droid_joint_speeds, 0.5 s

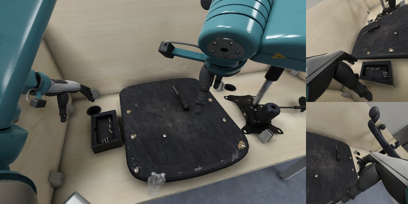R joints 116 1 -87 96 -109 94 -87, 467 75 345, 0 0 -100, 100 0 0, 96, tips 15 -12 123, 21 106 124, 4 106 125. L joints 138 7 118 133 108 68 37, 331 461 215, 0 0 -100, -100 0 0, 96, tips 15 12 123, 23 -106 124, 6 -106 125. Torso joints 284. Camera 148 43 594, 62 37 -69, 51 -86 0

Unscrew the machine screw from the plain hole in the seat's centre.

[0.00, 0.04, 0.00, 0.06, 0.00, 0.01, 0.01, 0.00, 0.000, 0.000, 0.000, 0.000, 0.000, 0.000, 0.000, 0.000, 0.000, -0.02, -0.09, 0.10, 0.01, 0.03, 0.00, -0.02, 0.18, 0.000, -0.024, 0.002, 0.001, 0.030, 0.002, 0.000, 0.025, 0.000, 0.000]
